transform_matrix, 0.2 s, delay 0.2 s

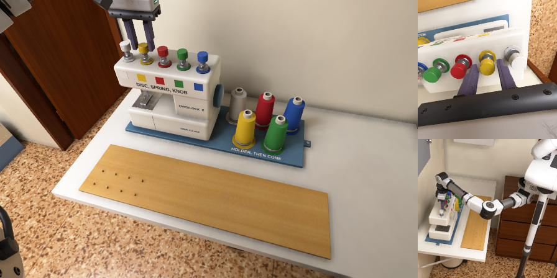R 734 276 283, 0 0 -100, -35 94 0, 35. Base. Camera 342 -194 588, 54 37 -76, 55 -83 -1
matrix: -0.935 -0.354 0.001 0.734 -0.354 0.935 -0.003 0.276 0.000 -0.003 -1.000 0.283; gripper: 0.035
base: 0.000 0.000 0.000

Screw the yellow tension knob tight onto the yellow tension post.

matrix: -0.451 -0.892 0.002 0.734 -0.892 0.451 -0.002 0.275 0.001 -0.003 -1.000 0.283
